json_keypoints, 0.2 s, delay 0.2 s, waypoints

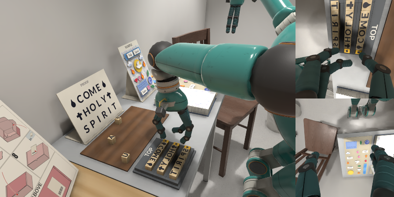R 328 -216 1043, 0 0 -100, 0 100 0, 126, tips 0 -75 146, 12 74 147, -12 74 147. L 364 384 840, -18 0 -98, 98 0 -18, 34, tips 0 46 148, 12 -21 146, -12 11 130. Base. Camera 195 842 1223, 44 -77 -47, -88 -47 -4
{"right": {"points": [327.7, -215.7, 1163.5, 327.8, -288.9, 1043.6, 327.9, -142.8, 1043.3], "thumb": [0.0, -74.9, 145.6], "index": [11.5, 73.6, 146.7], "middle": [-11.5, 73.6, 146.7]}, "left": {"points": [385.5, 383.8, 958.0, 390.6, 383.9, 835.1, 337.7, 383.7, 844.6], "thumb": [0.0, 45.6, 147.8], "index": [11.5, -21.2, 146.5], "middle": [-11.5, 10.8, 129.8]}, "base": [0.0, 0.0, 0.000]}

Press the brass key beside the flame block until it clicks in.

{"right": {"points": [327.0, -215.5, 1163.0, 327.0, -288.5, 1043.0, 327.0, -142.4, 1043.0]}, "left": {"points": [404.5, 380.4, 988.4, 408.2, 379.2, 866.4, 364.8, 389.6, 873.3], "thumb": [0.0, 37.9, 146.1], "index": [11.5, -21.7, 146.6], "middle": [-11.5, 10.9, 129.8]}, "base": [-0.2, -0.1, 0.000]}
